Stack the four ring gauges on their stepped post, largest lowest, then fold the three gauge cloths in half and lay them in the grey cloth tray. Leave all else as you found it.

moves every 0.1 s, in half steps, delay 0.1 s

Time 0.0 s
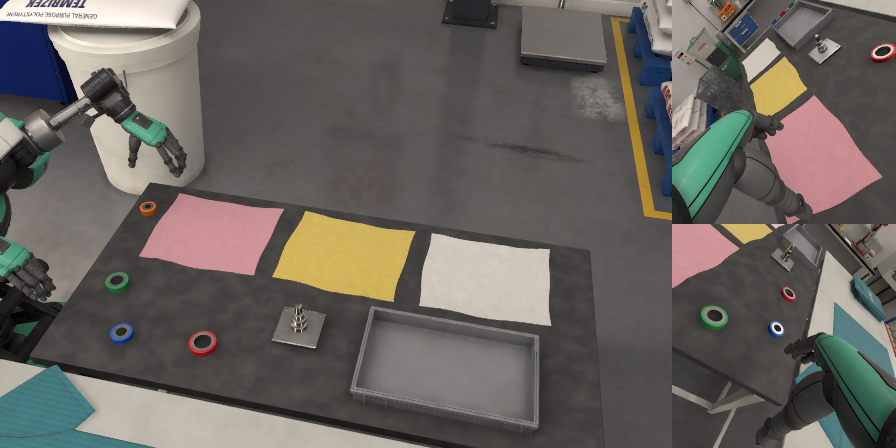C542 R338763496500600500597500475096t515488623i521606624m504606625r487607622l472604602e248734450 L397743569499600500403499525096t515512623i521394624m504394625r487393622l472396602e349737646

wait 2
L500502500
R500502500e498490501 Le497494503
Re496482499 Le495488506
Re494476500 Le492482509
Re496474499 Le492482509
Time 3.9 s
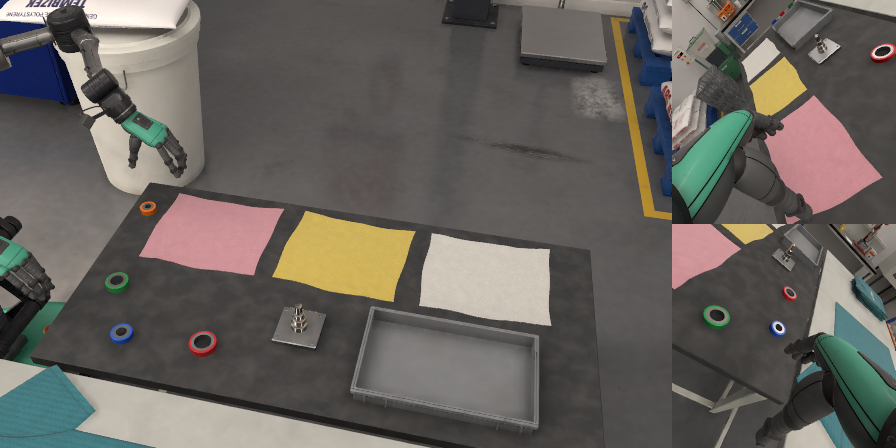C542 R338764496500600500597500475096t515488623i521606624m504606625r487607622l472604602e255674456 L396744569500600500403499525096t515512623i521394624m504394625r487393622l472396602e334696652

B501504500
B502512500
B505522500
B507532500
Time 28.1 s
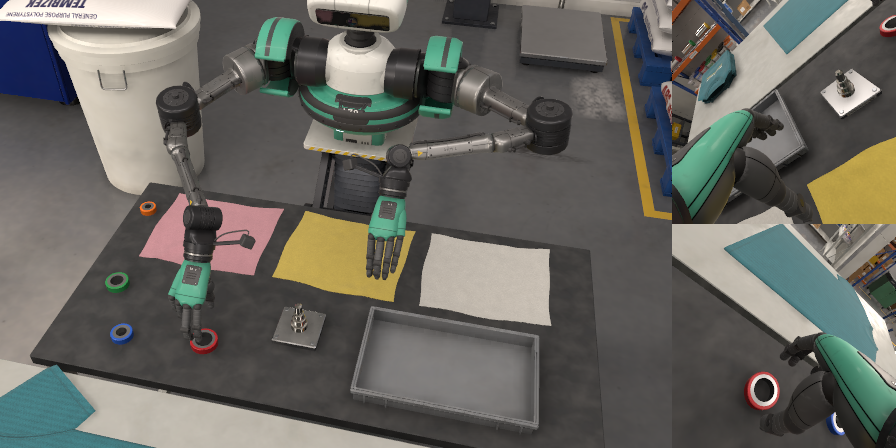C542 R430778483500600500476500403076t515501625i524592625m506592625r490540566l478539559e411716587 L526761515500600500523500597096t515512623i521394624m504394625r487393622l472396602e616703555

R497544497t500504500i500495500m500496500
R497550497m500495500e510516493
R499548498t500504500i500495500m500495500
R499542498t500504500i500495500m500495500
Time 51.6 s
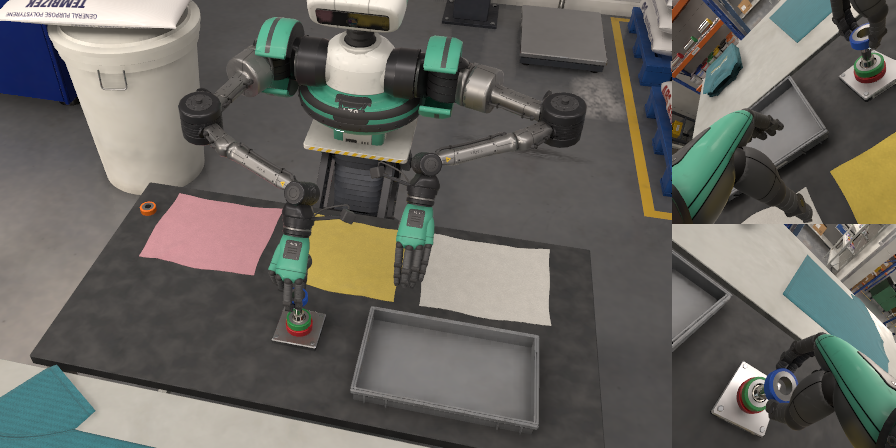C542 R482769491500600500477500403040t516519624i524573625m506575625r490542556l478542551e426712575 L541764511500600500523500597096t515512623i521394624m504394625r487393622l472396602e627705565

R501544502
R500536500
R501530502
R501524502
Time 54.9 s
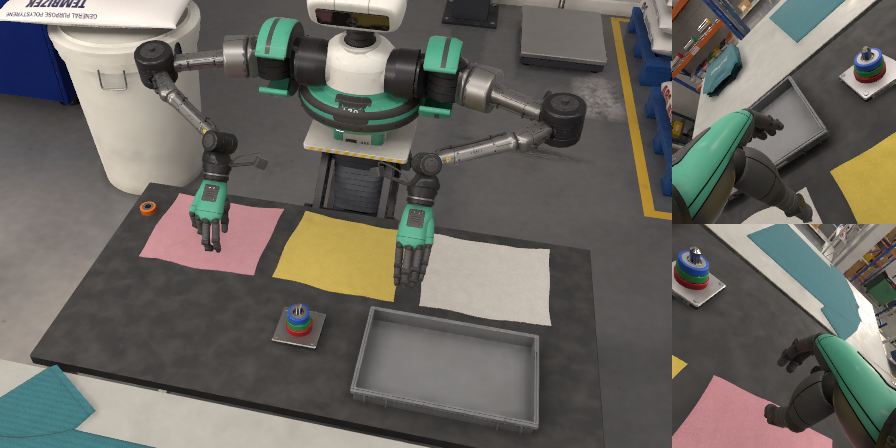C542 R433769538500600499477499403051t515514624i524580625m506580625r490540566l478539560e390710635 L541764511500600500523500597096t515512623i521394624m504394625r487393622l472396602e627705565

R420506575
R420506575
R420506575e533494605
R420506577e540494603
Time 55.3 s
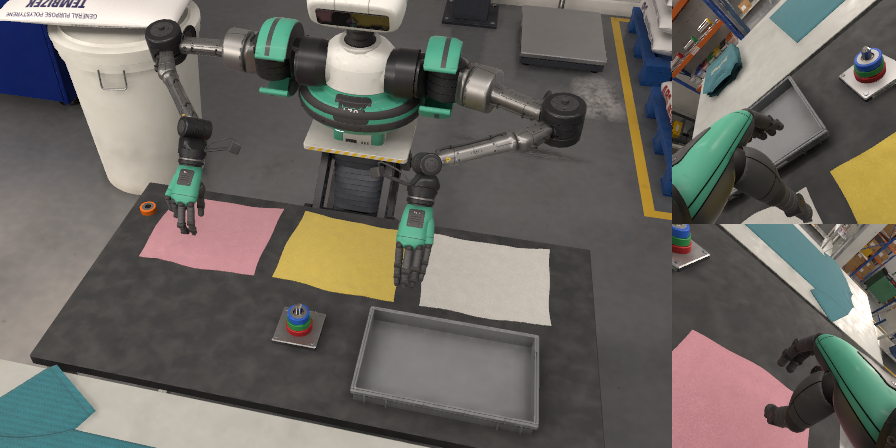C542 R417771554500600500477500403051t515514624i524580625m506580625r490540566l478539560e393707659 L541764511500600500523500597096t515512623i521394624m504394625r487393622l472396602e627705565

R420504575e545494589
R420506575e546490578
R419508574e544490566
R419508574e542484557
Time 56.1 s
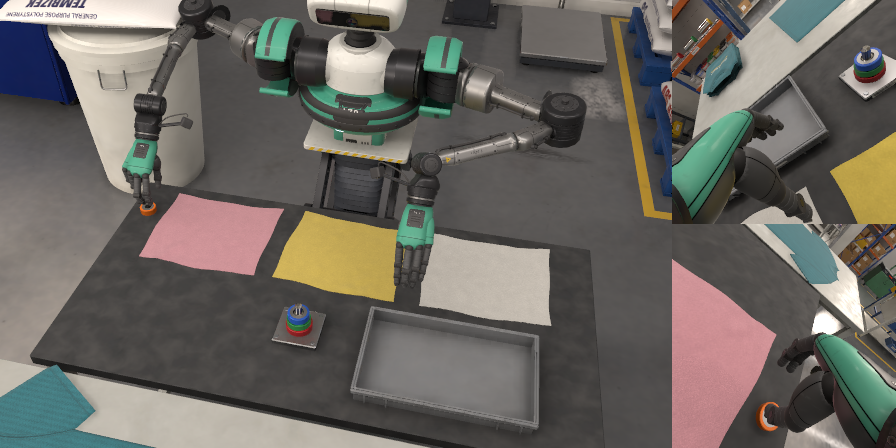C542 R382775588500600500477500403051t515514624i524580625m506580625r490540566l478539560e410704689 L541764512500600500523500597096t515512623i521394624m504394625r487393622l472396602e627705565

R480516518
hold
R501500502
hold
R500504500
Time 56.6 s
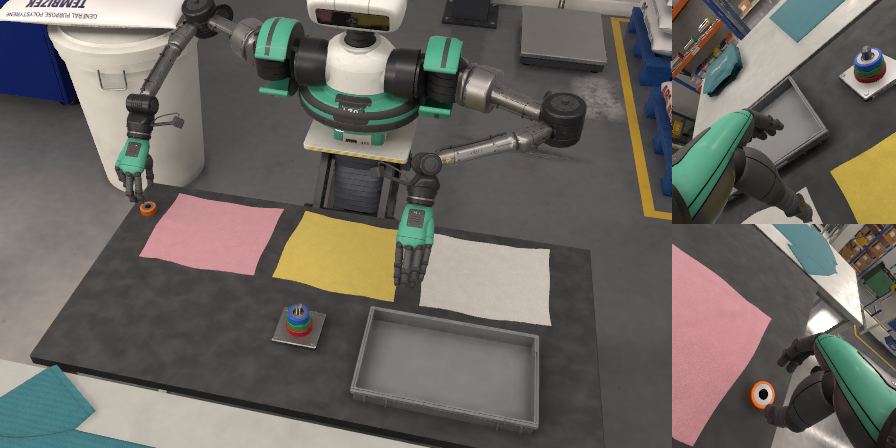C542 R377778593500600500477500403051t515514624i524580625m506580625r490540566l478539560e411704690 L541764511500600500523500597096t515512623i521394624m504394625r487393622l472396602e627705565

R501522502
R502540506t500503500i500497500m500498500
R502548506t500505500i500495500m500495500
R501548504t500505500i500495500
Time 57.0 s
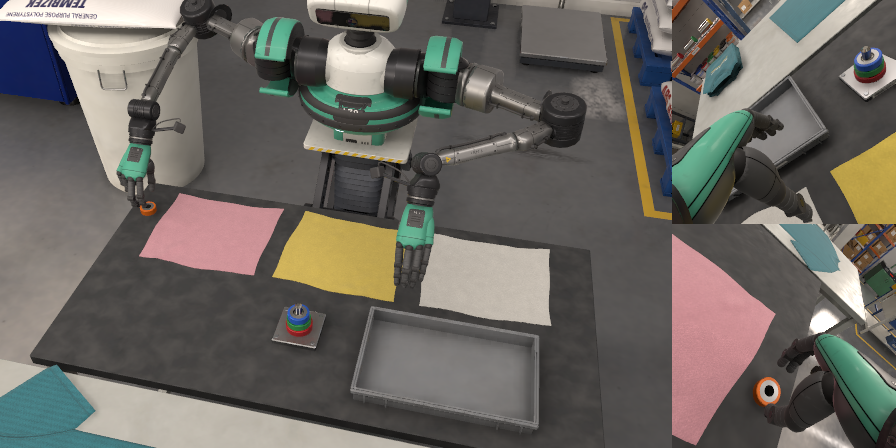C542 R377784593500600500477500403048t515515624i524578625m506579625r490540566l478539560e410704689 L541764511500600500523500597096t515512623i521394624m504394625r487393622l472396602e627705565

R501544504t500504500i500495500m500495500
R501538502t500504500i500495500m500496500e491510490
R502522499t500504500i500495500m500499500
R500508500t500504500i500495500m500501500
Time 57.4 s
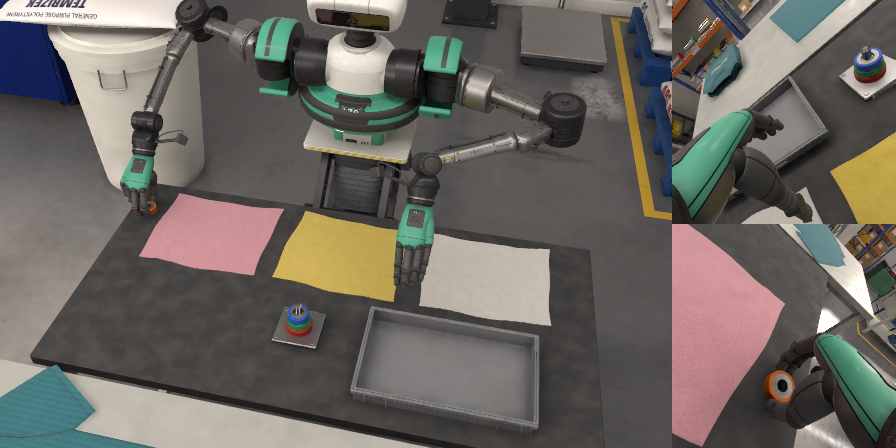C542 R377793594500600500477500403038t515520624i524572625m506574625r490540566l478539560e408705687 L541764511500600500523500597096t515512623i521394624m504394625r487393622l472396602e627705565

Rt500499500i500495500
R501500502502500499500t500507499i499497499m500496499r500500499l501501499
Rt501515497i499494498m500492498r500500497l501500497
Rt501513498i499495499m500494499l501500497
R500496500t501514497i499493499m500493499r500500497
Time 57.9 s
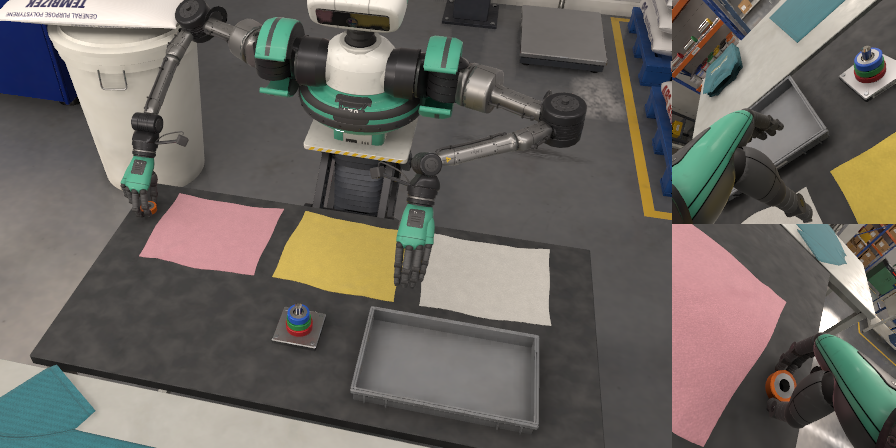C542 R377793594500600501477501403035t515522624i524570625m506573625r490540565l479539558e408706686 L541764511500600500523500597096t515512623i521394624m504394625r487393622l472396602e627705565

R501478498t501515497r500500497l501500497
R506456492t501516496i499491498m499491498
R524444476r500500497l500500498
R546444457t501517496i499491498m500491497r500501497l500500498
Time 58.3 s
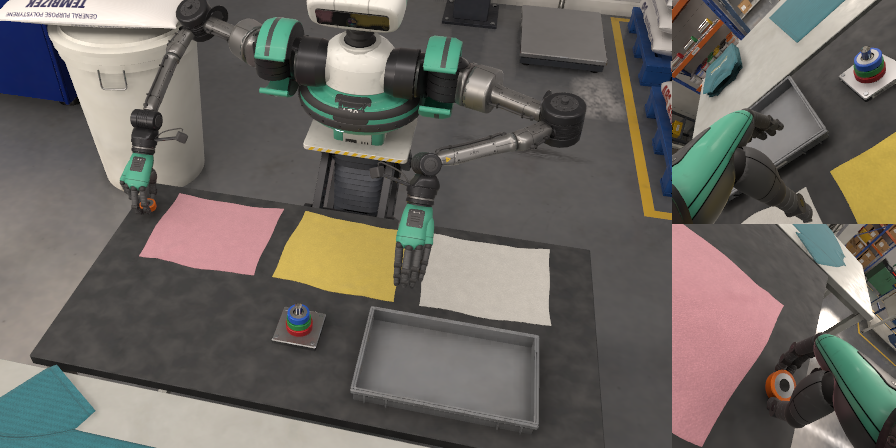C542 R377790594500600501477501403034t515522624i524570625m507573626r490540562l479539555e409705687 L541764511500600500523500597096t515512623i521394624m504394625r487393622l472396602e627705565

R563458438t501519496i499490498m500490497l500501498e482504482
R573474429t502521494i499489497m500489496r500501498e472514467
R576484426r500501498l500501499e464514454
R576486426l500501499e461518445
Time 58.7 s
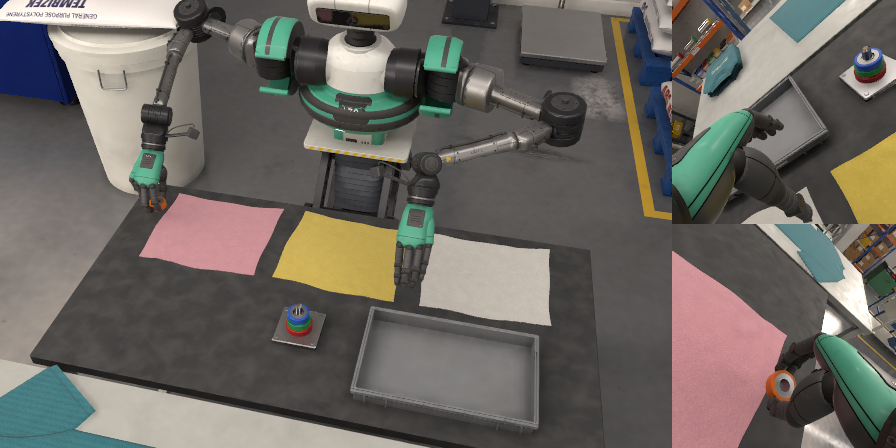C542 R387780584500600501477501403034t515522624i524569625m506573625r490541558l479540553e406705684 L541763511500600500523500597096t515512623i521394624m504394625r487393622l472396602e627705565

R576484426r500501499
R577486428
R577486428498500501500m500489497r499501499l500501499
R577486428
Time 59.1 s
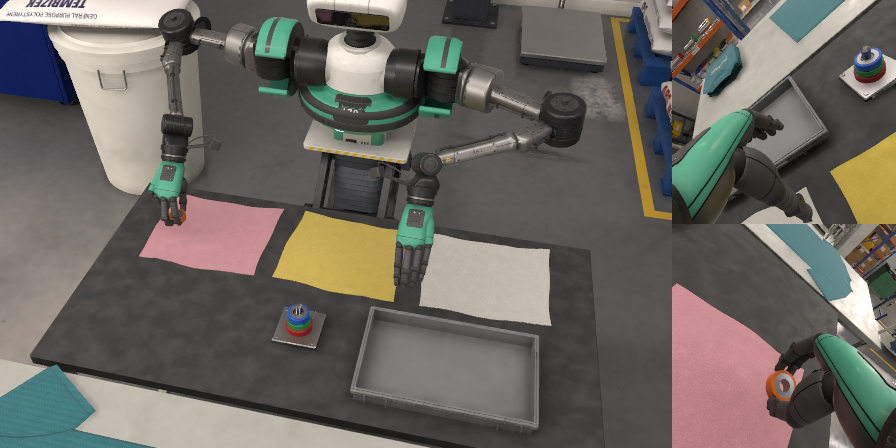C542 R405778566500600501477501403033t516522624i524569625m506572625r490542557l478541552e397708670 L541764511500600500523500597096t515512623i521394624m504394625r487393622l472396602e627705565

R577486428
R577484428
R574484426
R574486426
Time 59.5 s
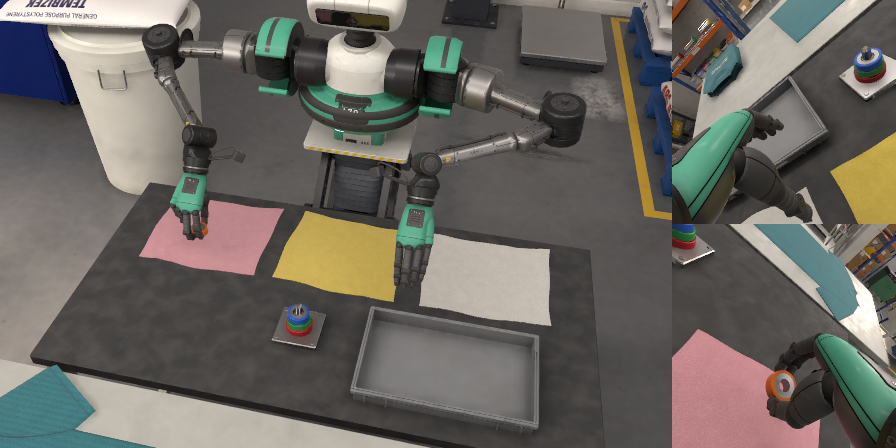C542 R421775550500600501477500403033t516522624i524569625m506573625r490542556l478542551e391709649 L541764511500600500523500597096t515512623i521394624m504394625r487393622l472396602e627705565

R577486428e503494382
R577486428e514494383
R574486426e523494387
R577488428
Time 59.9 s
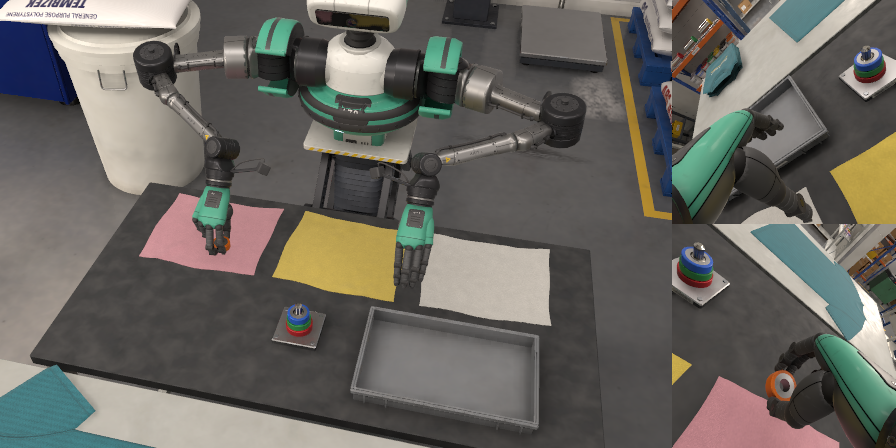C542 R437772534500600501477500403033t516522624i524569625m506573625r490542556l478542551e391708625 L541764511500600500523500597096t515512623i521394624m504394625r487393622l472396602e627705565

R577486428
R577484428
R576486426e554494405
R576486426498500501500e561492409
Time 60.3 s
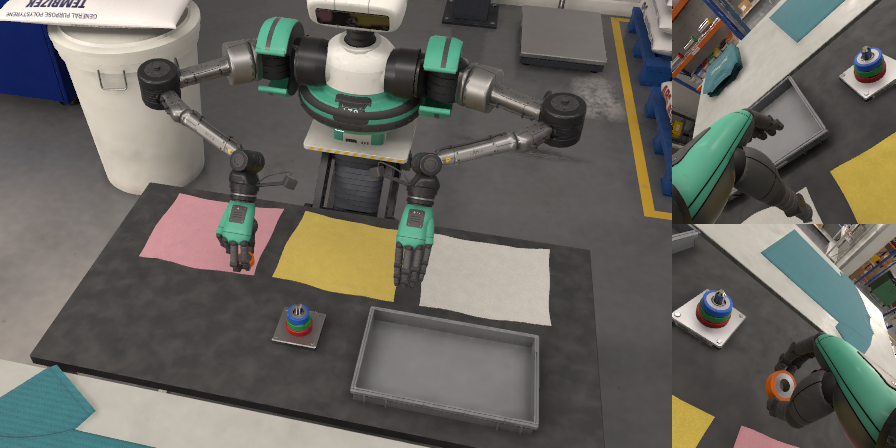C542 R453770519500600501477501403033t516522624i524569625m506573625r490542556l478542551e399708603 L541764511500600500523500597096t515512623i521394624m504394625r487393622l472396602e627705565

R574488426e567496416
R575490428e570500425
R573494429498500501500
R570496434
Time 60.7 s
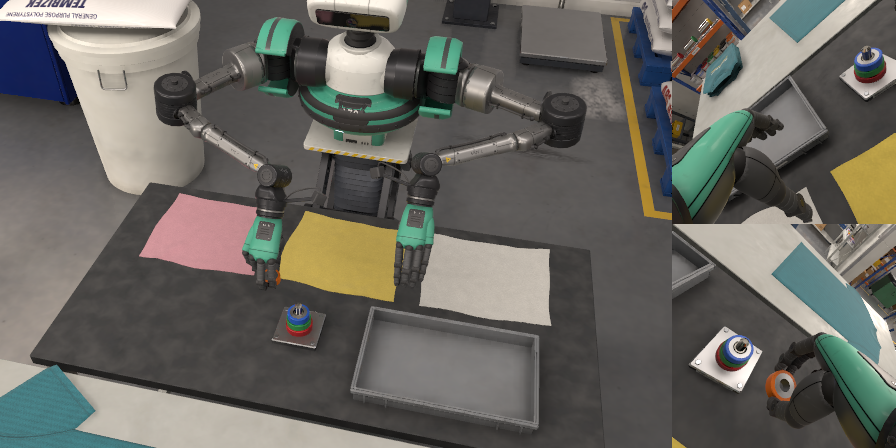C542 R469767503500600501477501403033t516522624i524569625m506573625r490542556l478542551e413707585 L541764511500600500523500597096t515512623i521394624m504394625r487393622l472396602e627705565

R555498446
R539498462
R519498480
hold
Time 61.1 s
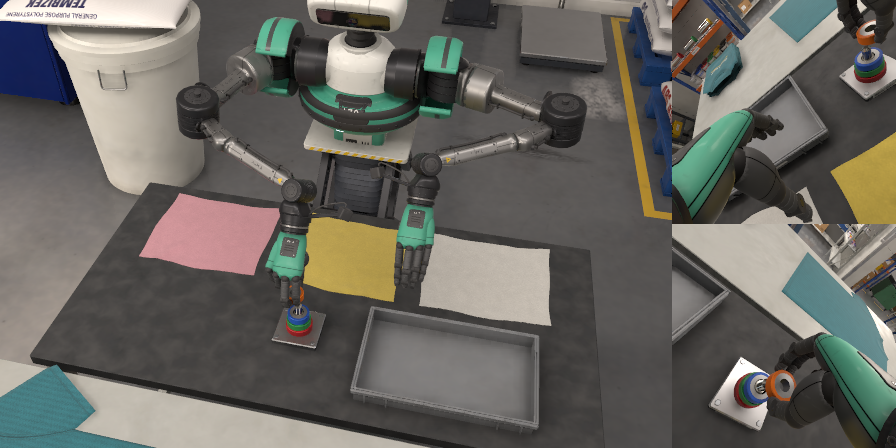C542 R480767492500600501477501403033t516522624i524569625m506573625r490542556l478542551e426709575 L541764511500600500523500597096t515512623i521394624m504394625r487393622l472396602e627705565

hold
Rt500521494i498489497r500501500
R500502500
R500516500
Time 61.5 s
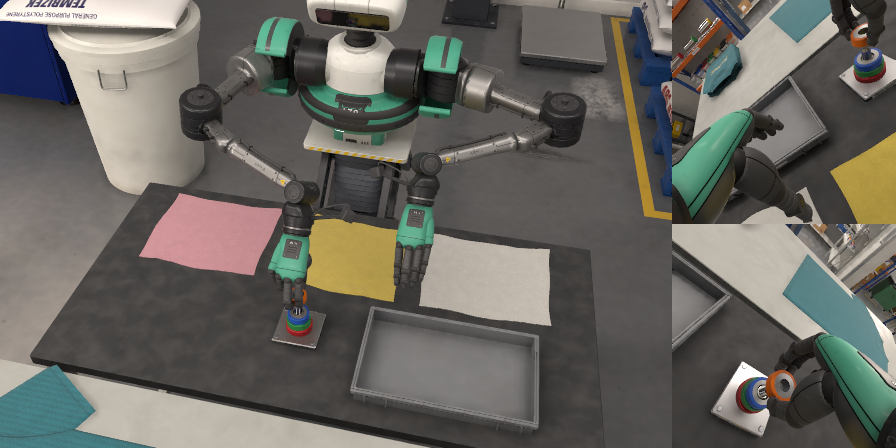C542 R482767491500600500477500403033t516522624i524569625m506573625r490543556l478542551e427709575 L541764511500600500523500597096t515512623i521394624m504394625r487393622l472396602e627705565

R502530499
R502536501e505510496
R501532502
R498526501
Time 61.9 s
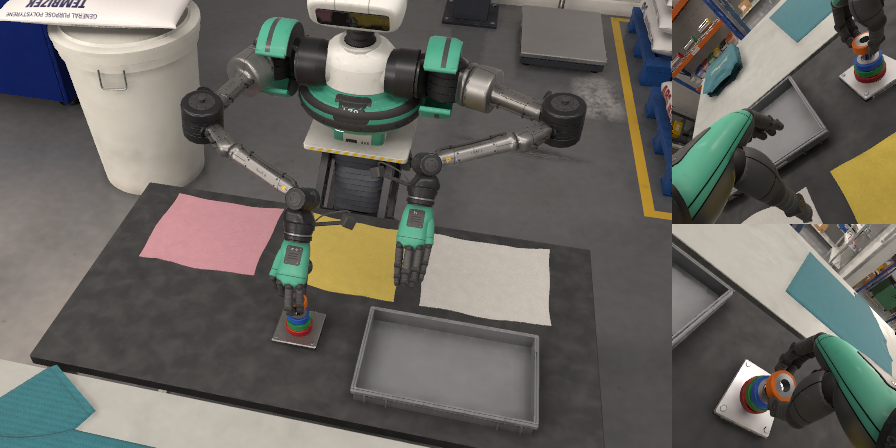C542 R482771491500600500477500403033t515522624i524569625m506573625r490543556l478542551e428711574 L541764511500600500523500597096t515512623i521394624m504394625r487393622l472396602e627705565

R498524501t501516496i498492498m500491497
R498518501t500506499i499497499m500497499
R498508501t500499500i500501500m500501500
Rm500502500
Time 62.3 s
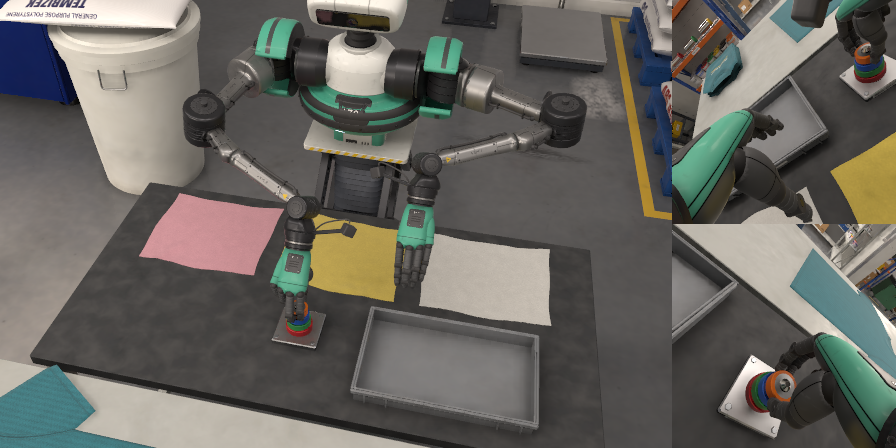C542 R482777491500600500477500403034t515522624i524569625m506572625r490543556l478542551e428713574 L541764511500600500523500597096t515512623i521394624m504394625r487393622l472396602e627705565

Rt500499500i500502500m500502500
Rt500498500i500502500m500503500
R500496500t500495500i500507500m500505500r500499501l500499501
R500474500t500493500i500509500m500505500r500500503
R500452500t500495500r500498505l501498505
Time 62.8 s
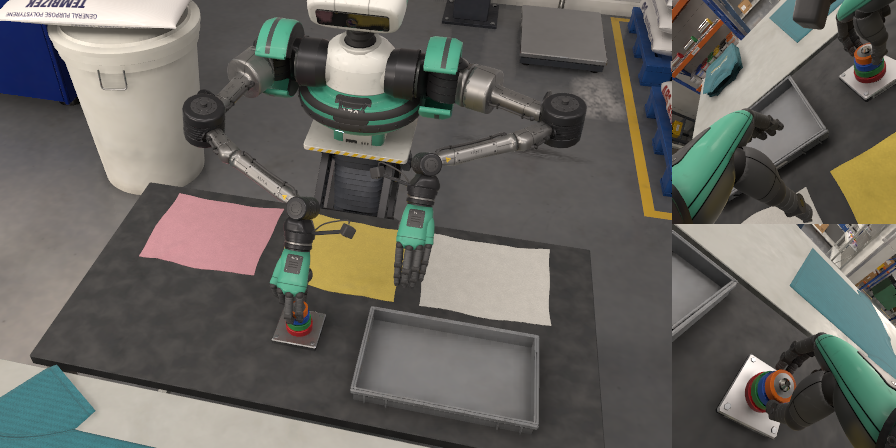C542 R482778491500600500476500403042t515518624i524573625m506577625r490543556l478541551e428713574 L541764511500600500523500597096t515512623i521394624m504394625r487393622l472396602e627705565

R500442500t500498500r500499503l501499504
R501448502r500497504
R500468500r500498504l501499503
R500488500
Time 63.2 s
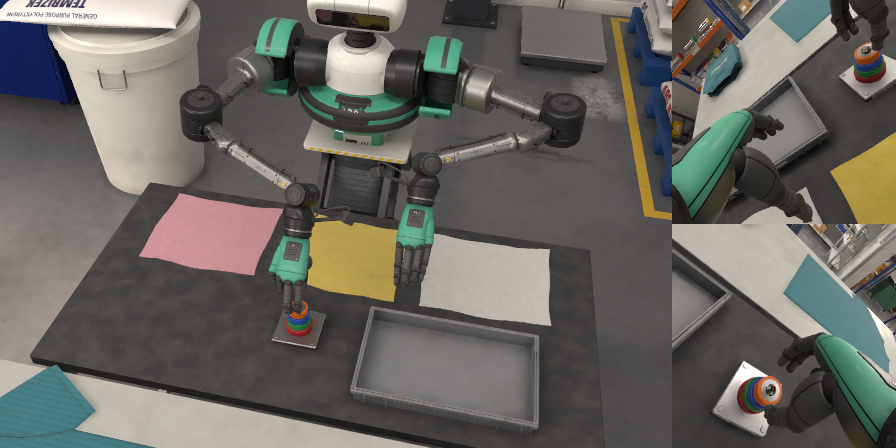C542 R482767491500600500477500403052t515513624i524580625m506580625r490541561l478540555e427709574 L541764511500600500523500597096t515512623i521394624m504394625r487393622l472396602e627705565

R500498500r500500502l500499502
Rr500501501l500500502e502492499
Rr500501501
hold
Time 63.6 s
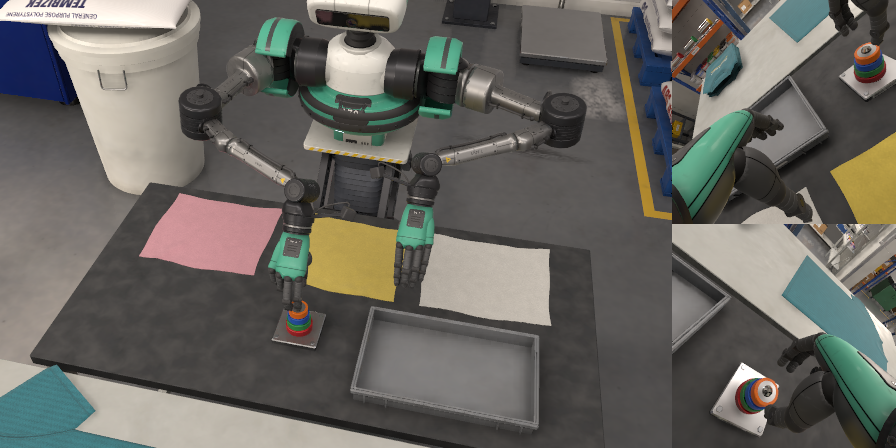C542 R482766491500600500477500403052t515513624i524580625m506580625r490540565l479538558e427708574 L541764511500600500523500597096t515512623i521394624m504394625r487393622l472396602e627705565

Rr500500501
Li499500500m500507500r500502500
Li497500500m500533494r500520501l501508504
Li496500500m501555473r501552487l503537506
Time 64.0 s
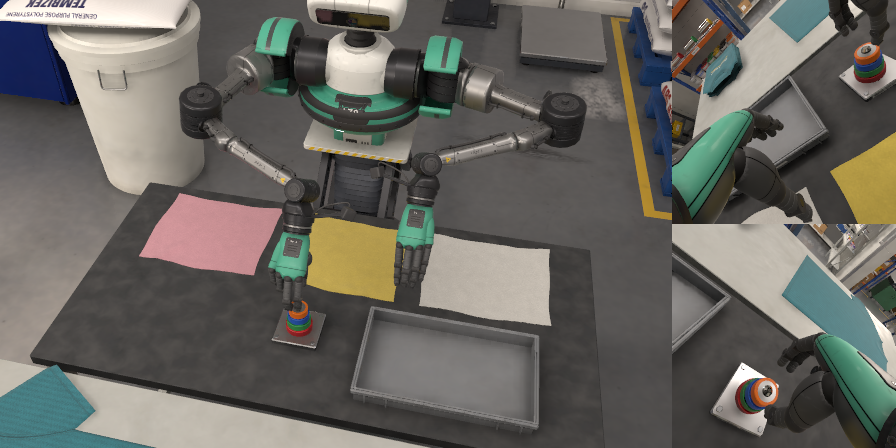C542 R482766491500600500477500403052t515513624i524580625m506580625r490540566l479539559e427708574 L541764511500600500523500597096t515512623i520394624m504400625r488395622l472396602e627705565

Li496500500m502549457r502561457l507560486
Li497500500m502525462r502539448l506551460
Lm501507480r501511463l507523456
Lm500502493r501501489l501503473
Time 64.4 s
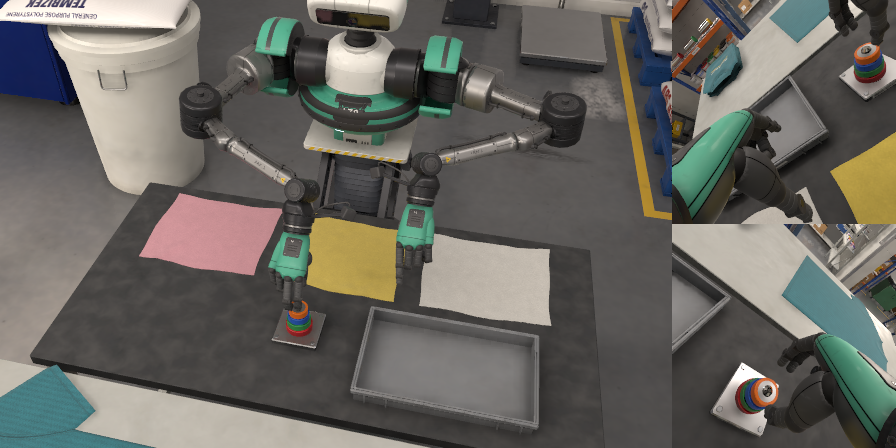C542 R482766491500600500477500403052t515513624i524580625m506580625r490540566l479539559e427708574 L541764511500600500523500597072t515512623i516395624m506456581r490460574l480461578e627705565

Lm500500495r500500498l500500490
Lr500500498l500499497
Rt500497501i499504501m500495498 Lr500499497l500500498
Rt500490501i497512501m499482489 Lr500500498l500500499
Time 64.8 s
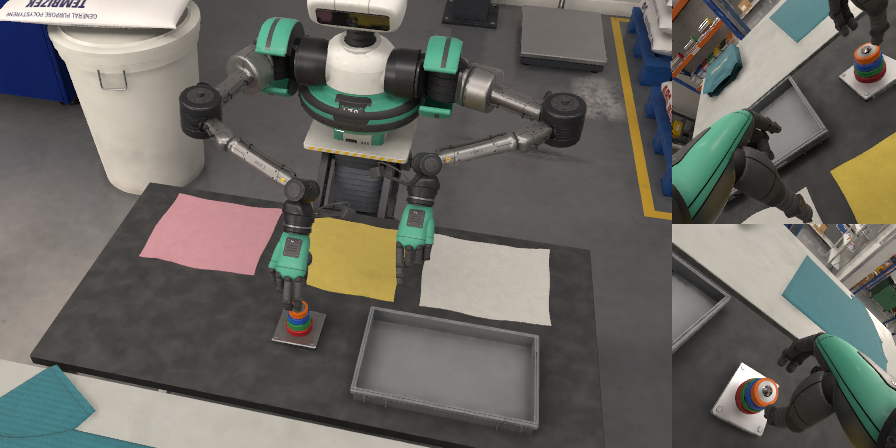C542 R482766491500600500477500403052t515513624i524581625m506580625r490540566l479539559e427708574 L541764511500600500523500597071t515512623i515396624m506456575r490460568l479461560e627705565

Rt500482500i495519500m499469471
Rt500480498i494517498m500471459
Rt500485498i494512497m501486466
Rm501496481
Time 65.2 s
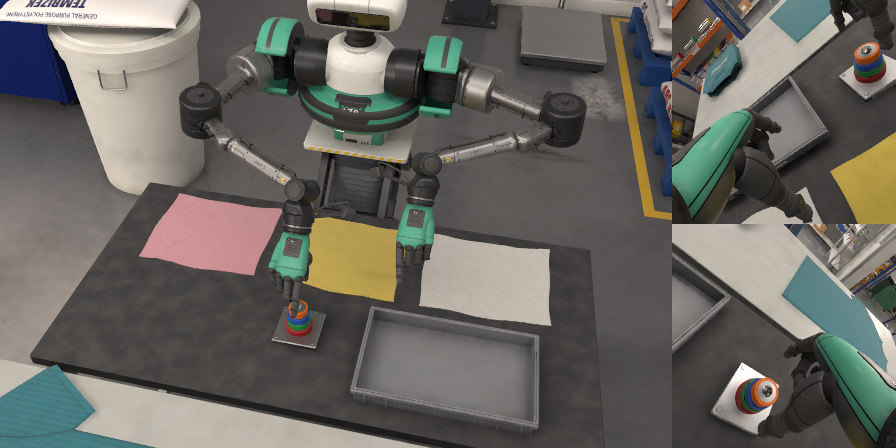C542 R482766491500600500477500403065t515493624i518601625m506545587r490540566l479539559e427708574 L541764511500600500523500597071t515512623i515396624m506456574r490460567l479461560e627705565

Rm500499492
Rm500499497
hold
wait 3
R497500503t500503501i500498501
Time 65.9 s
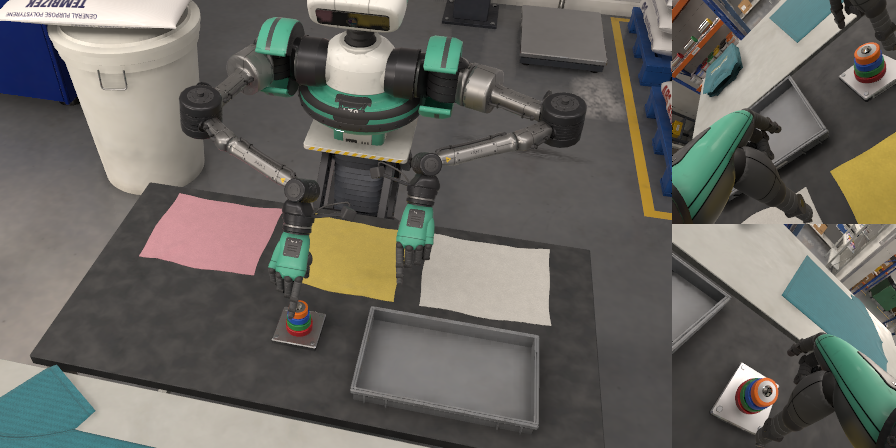C542 R482766491500600500477500403071t515488623i515605624m506543575r490540566l479539559e427708574 L541764511500600500523500597071t515512623i515396624m506456574r490460567l479461560e627705565

R484502517t500510501i500488502
R466504535t500511501i500482502
R443506554t500511500
R430508568t500511500i500497500 L495500504t500497501i500503501
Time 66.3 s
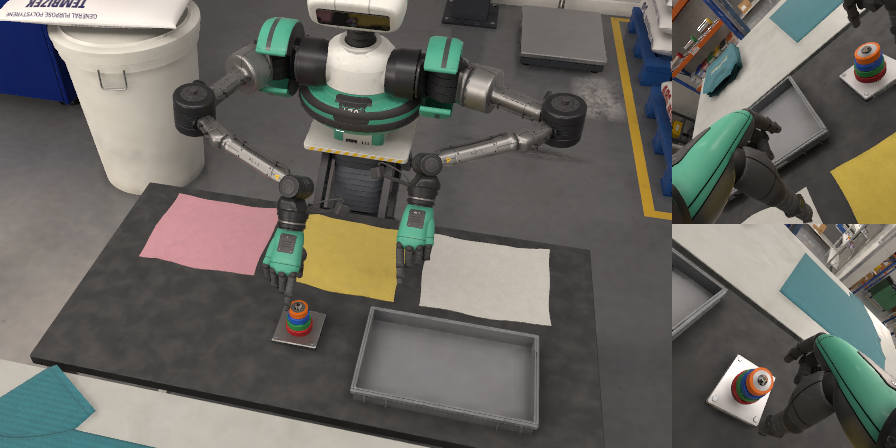C542 R477766495500600500477500403053t515499624i515590626m506543575r490540566l479539559e423708577 L541764511500600500523500597071t515512623i515396624m506456574r490460567l479461560e627705565

R424510576502500499500t500505500i500497500e424496568 L479502514t500492501i500508501
R423510579i500500499e425494578 L458504527t500489501i500512501
R421508579t500505500i500495500m500500499r500500499e431498585 L433508540t500488500i500509499
R420508577502498499500t500502500i500499500r500501500e437500591 L416512549t500488500i500505499
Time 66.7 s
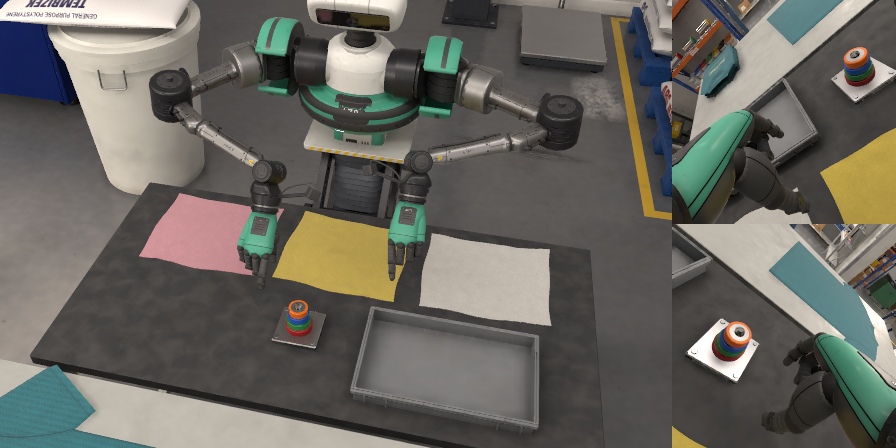C542 R462768511500600500476500403045t515505624i515587625m506543575r490540566l479539559e407708591 L535764515500600500523500597055t515502624i515408627m506456574r490460567l479461560e625705563

R420510577t500504500i500494500r500500499e444500595 L407514558t500495500
R422510577t499500500i499500500r500500501 L405514559500498500500t500498500e413502436
R423510579t499500500i500501500m500500501 L405514559t500495500i500506500m500500499r500500499l500500499e404504441
R422508577t500499500 L406514557t500498500i500500499m500501500l501500500e398506449
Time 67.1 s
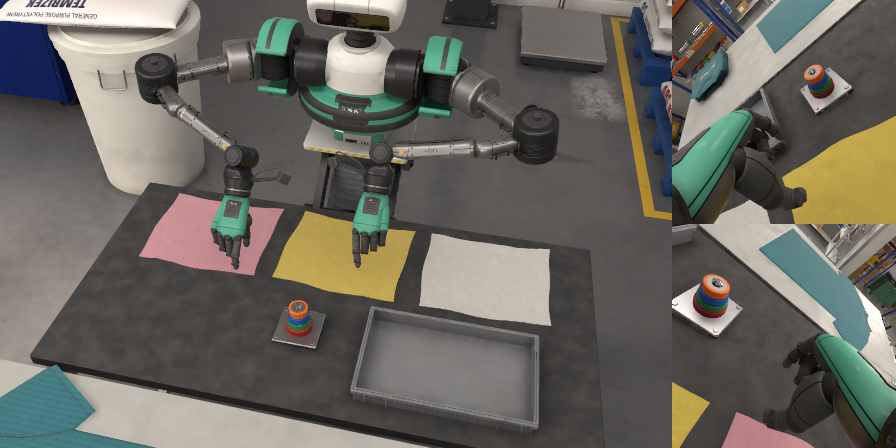C542 R445770527500600500477500403040t515509624i515584625m506544574r490540566l479539559e395708611 L516767527500600500523500597046t515495624i515411626m506456574r490460567l479461560e609705550

R423510579 L407514558t500498500i500503500l501500500e390510457
R424508576502498499500 L405512559t500494500i500504500e382512466
R424508576 L405514559t500487499i500512500m500500497r500500498l500500498e383516476
R422510577 L406514557t500499500i500502500m500499500r500499500l499500500e383518486
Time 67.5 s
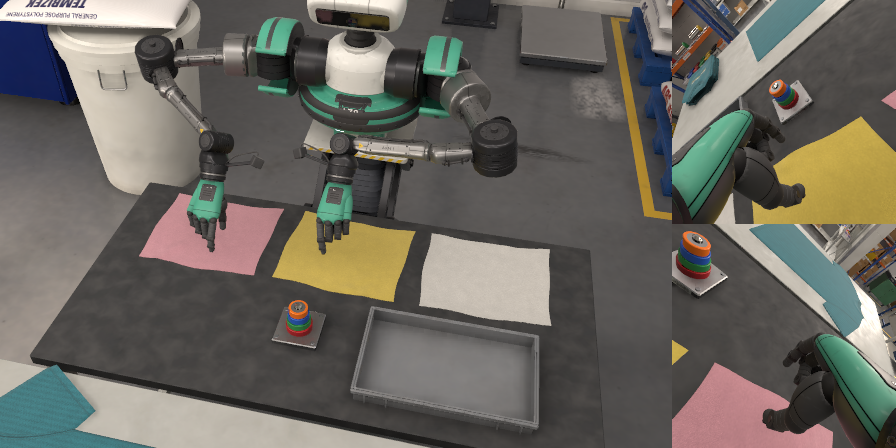C542 R431772542500600500478500402041t515508624i515585625m506543575r490540567l479539559e390708636 L498770537500600500522500597040t515491624i515415626m506457574r490460566l479461559e586707541

R422510577 L406512557501498502500t500506500i500496500r500500501l500500501e383518499
R424510576 L407514558e384522509
R424508574 L405512559e385518519
R424510574502500499500 L407516558e391520526
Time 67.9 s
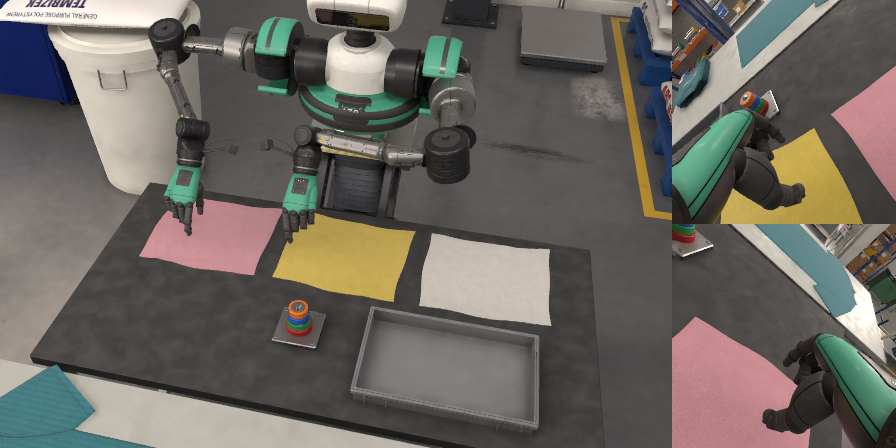C542 R413774560500600500478500402041t515508624i515585625m506543575r490540567l479539559e393709661 L476773551500600500521500598040t515491624i515415626m506456574r490460566l479461560e562711540

R425514572 L407518554e399536534
R430518568 L415522550e414562542
R445520554 L433522540e437566541
R463518538 L454520528e460554535
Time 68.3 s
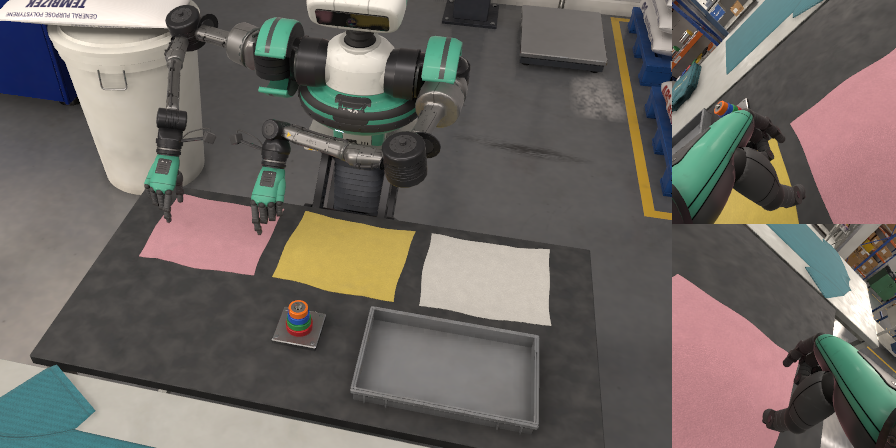C542 R398778575500600501478501402041t515508624i515585625m506543575r490540567l479539559e402708679 L457777562500600501521499598041t515492624i515415626m506456574r490460566l479461560e540719546

R480512518 L479512514e479532521
R493504506 L495504504
hold
hold
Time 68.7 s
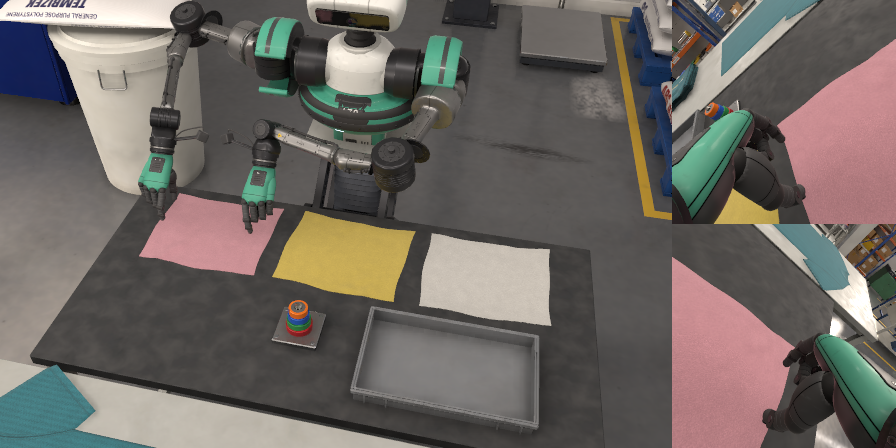C542 R394780579500600501478501402041t515508624i515585625m506543575r490540567l479539559e405707682 L453779565500600500521500598041t515492624i515415626m506456574r490460566l479461560e535726551

R502518501500498500500 L500518500500498500500e502520506
R502536501 L501538502e503542512
R502546501 L502550501e507552517
R502544501 L502548499e509550518
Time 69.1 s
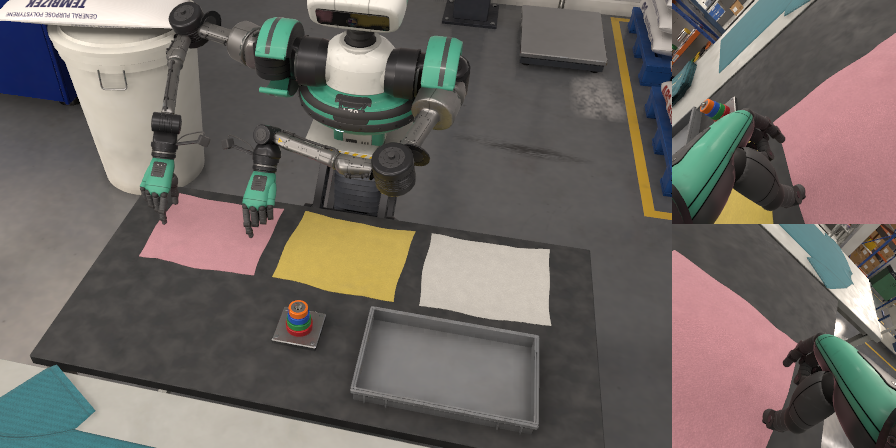C542 R395784579500600501479501402041t515508624i515585625m506543575r490540567l479539559e404707681 L453783565500600500521500598041t515492624i515415626m506456574r490460566l479461560e535730552

R502536501 L502538501e509540516
R501530502 L502530501e506532513
R500522500 L500524500e505524509
R500520500 L500522500e503522510
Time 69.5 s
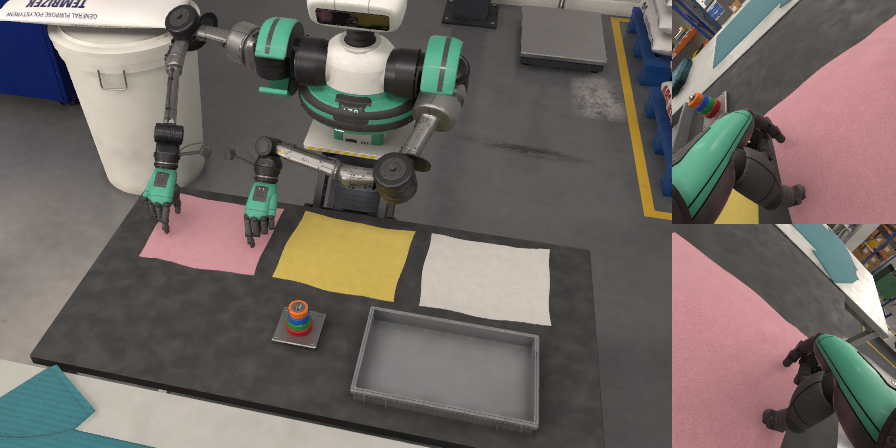C542 R395792579500600501479501402041t515508624i515585625m506543575r490540567l479539559e402708679 L453792565500600500521500598041t515492624i515415626m506456574r490460566l479461560e537739555

R500512500 L500514500e502514508
R501510502502500499500
hold
Ri500502500
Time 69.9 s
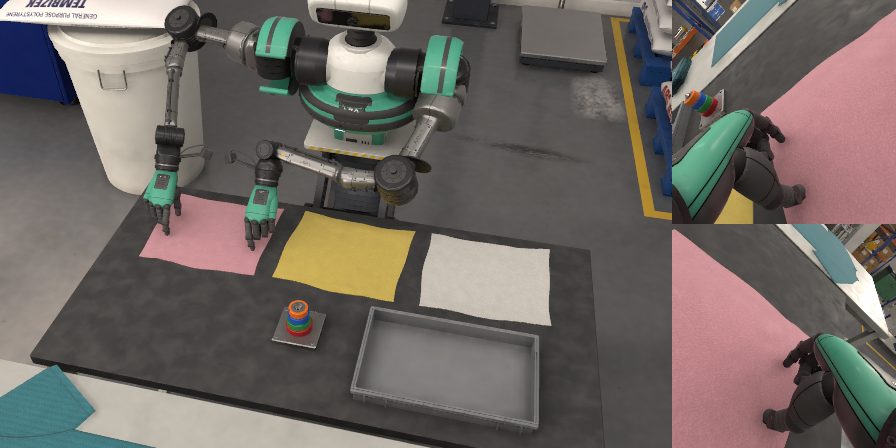C542 R395793579500600500479500402041t515508624i515584625m506543575r490540567l479539559e401708678 L453794566499600500521500598041t515492624i515415626m506456574r490460566l479461560e538742557

hold
Ri501502500 L500506500
Rt501501500i501503500 L500508500i499500500e502514506
Le504514507
Ri501503501
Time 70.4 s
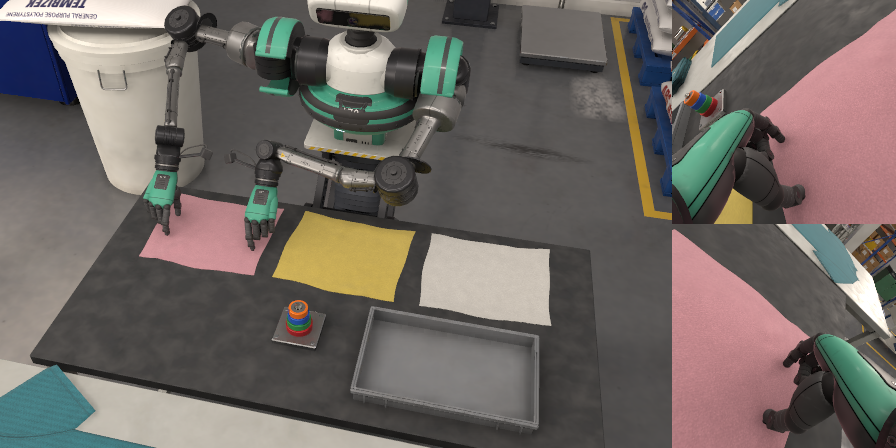C542 R395793579500600500479500402041t515508624i515584625m506543575r490540567l479539559e401708678 L453794566499600500521500598041t515491624i515414625m506456574r490460566l479461560e538743557

Li500501500
hold
Rt501503500i501499500 Lt500497501i500503500
Rt500505500i500496500 L499508498t500495500i500505500
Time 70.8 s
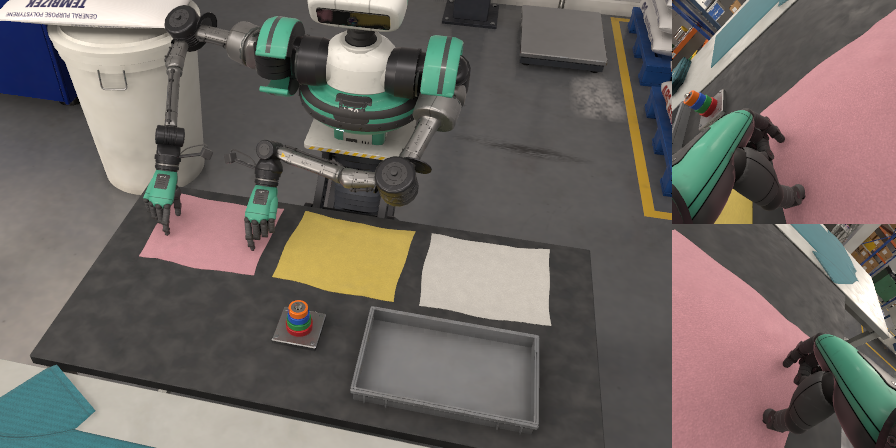C542 R395793579500600500479500402041t515508624i515584626m506543575r490540567l479539559e401708678 L453794566499600500521500598041t515491624i515414625m506456574r490460566l479461560e538743558

R502508499 Le500514506
R502508501502500499500i500495500 Lt500496500i500505500
Rt501505500 L500508500t501500500
hold
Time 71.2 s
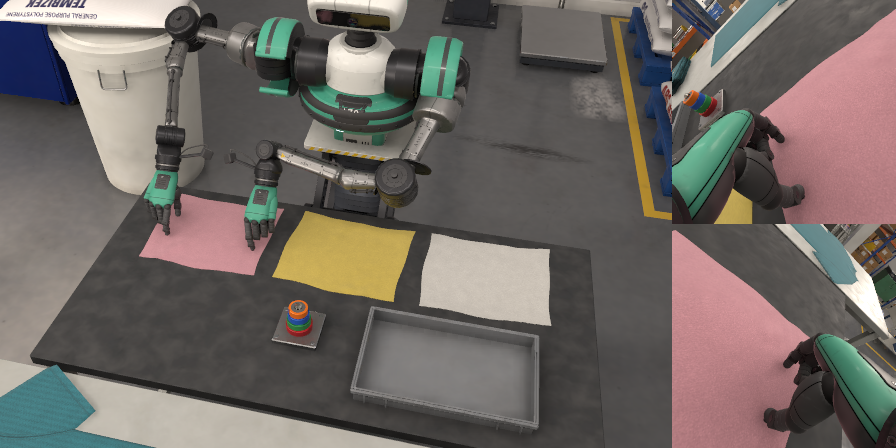C542 R395793579500600500479500402039t514509624i514584625m506543575r490540567l479539559e402709678 L453794566499600500521500598041t514491624i514415625m506456574r490460566l479461560e538745558

Ri501495500 Li501505500
Li501505500
hold
Li500505500
Rt501501500i501499500r500500499 Lt501493500i501507500m500500499r500500499l500500499
Rt502508500i502492500m500500498 Lt501486499i501514499m500500497r500500497l500500497
Rt502515499i502485499m500500497r500500497l501500498 Lt502479498i502521498
Rt502520498i503480498m500500497r500500497 Lt502479498i502520498m500500497r500500497l501499497
Rt502520497i503480497m500500497r500500497l501500497 Lt501482497i502518497m500500497r500500497
